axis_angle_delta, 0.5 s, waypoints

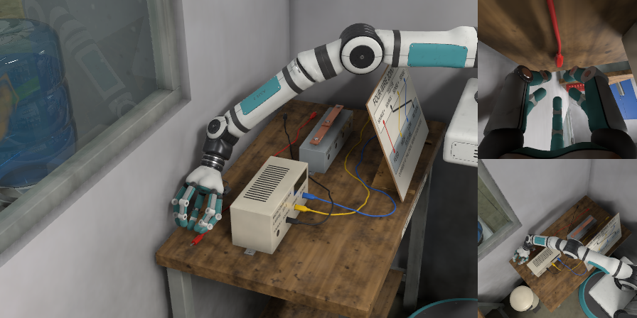R 725 426 58, 5 72 -69, -42 64 64, 42, tips 0 -29 147, 28 -9 146, 17 23 147, -17 24 147, -28 -9 146. Base. Camera -12 1611 1069, 38 -77 -51, -91 -42 -5

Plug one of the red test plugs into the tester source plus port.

position: -0.4 -0.1 -3.0; rotation: -0.06 0.08 -1.00 1.2; gripper: 4.1; thumb: 0.0 0.1 0.0; index: 0.1 -0.1 0.0; middle: -0.1 -0.1 0.0; ring: 0.1 -0.1 0.0; little: 0.1 0.0 0.1
base: 0.0 0.0 0.0
